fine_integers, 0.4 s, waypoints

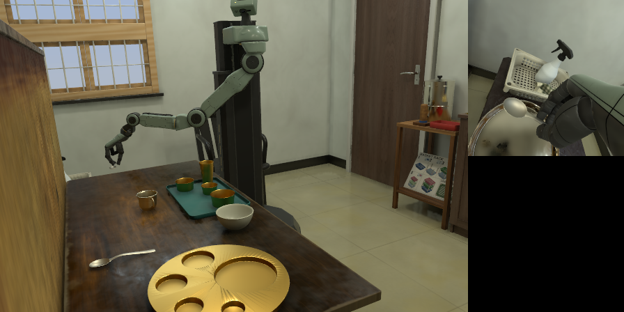R -222 -710 680, 1 0 -100, -41 -91 0, 6, tips 19 44 148, 31 68 150, 8 70 149, -13 50 72. Base. Camera 1805 -858 1185, -89 38 -25, 40 91 -5
-22201,-70956,68018,30684,-6638,119,570,1922,4429,14829,3059,6811,14977,806,7006,14918,-1321,5012,7154,0,0,0

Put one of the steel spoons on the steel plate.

-22194,-71016,59292,30686,-6638,123,0,1958,4903,14688,3042,6591,14913,793,6798,14834,-1316,4933,7218,-25,1,3
